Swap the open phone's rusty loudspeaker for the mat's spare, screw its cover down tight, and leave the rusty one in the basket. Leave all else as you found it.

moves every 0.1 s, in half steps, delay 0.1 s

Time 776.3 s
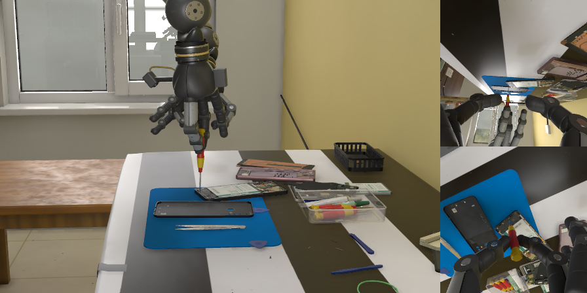C513 R491567531508599507526491596006t500488644i523578645m500511646r477578645e513471463 L492571579503571429600500504029t500524629i523398629m500477631r477397629e438466653

R497492501499392502500e507462490
R498498499499390502500e504476491
R498498499500388500500
R498498499500388500500
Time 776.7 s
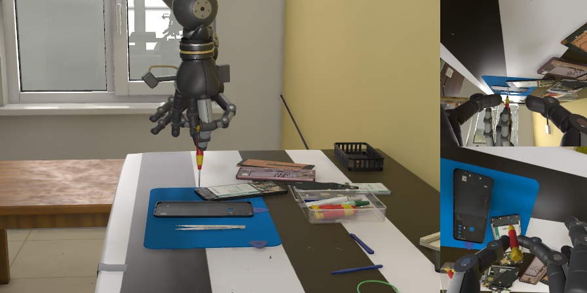C513 R491566531500600510448492585006t500488644i523578645m500511646r477578645e514462462 L492571579503571429600500504029t500524629i523398629m500477631r477397629e438466653

R497498501499386502500
R497498501499386502500
R496498498499386502500
R496498498500386500500
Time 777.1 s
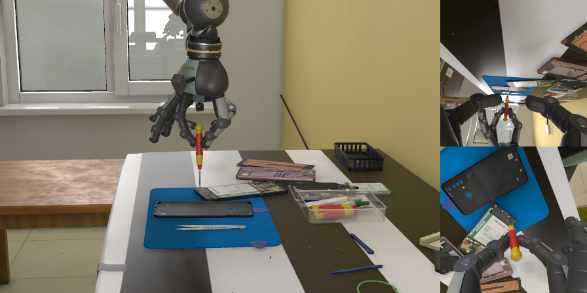C513 R490566532493599507404491527006t500488644i523578645m500511646r477578645e514458465 L492571579503571429600500504029t500524629i523398629m500477631r477397629e438466653

R496498498500386500500e490458544
R499498497500386500500
R498498499499388502500
R496500498499386502500e485486541
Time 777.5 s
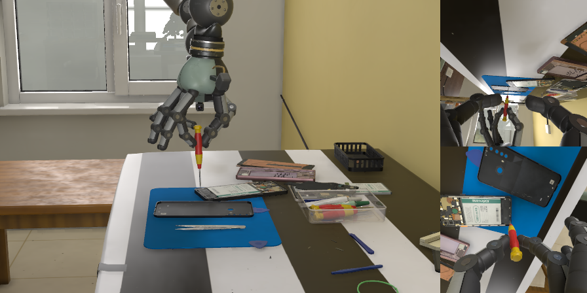C513 R490566532490599500417491445006t500488644i523578645m500511646r477578645e512450473 L492571578503571429600500504029t500524629i523398629m500477631r477397629e439465653

R497498497500384500500e491506527
R498498495500386500500e494516519
R497498497500386500500e495520517
R497500497498386499500e496522514
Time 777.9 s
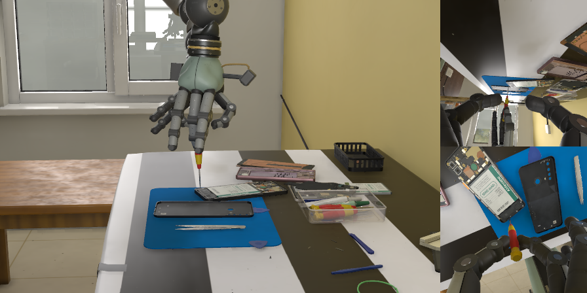C513 R490566531494599491498491400006t500488644i523578645m500511646r477578645e509450480 L492571579503571429600500504029t500524629i523398629m500477631r477397629e438466653

R498498495498384499500e498508510
R497498497499386502500e497510507
R500498496499388502500e499510502
R500498496500386500500e502510494
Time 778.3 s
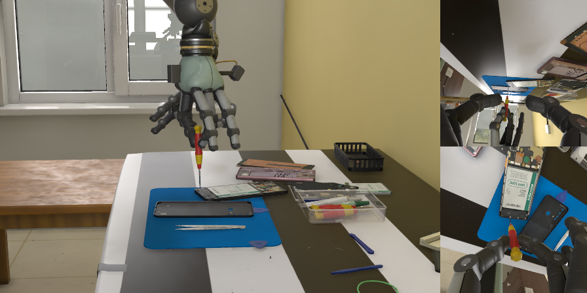C513 R490566531502599489566491426006t500488644i523578645m500511646r477578645e509452482 L492571579503571429600500504029t500524629i523398629m500477631r477397629e438466653

R502498496500384500500
R499500497499386502500e497482503
R499498497498420499500
R499498497500466500500
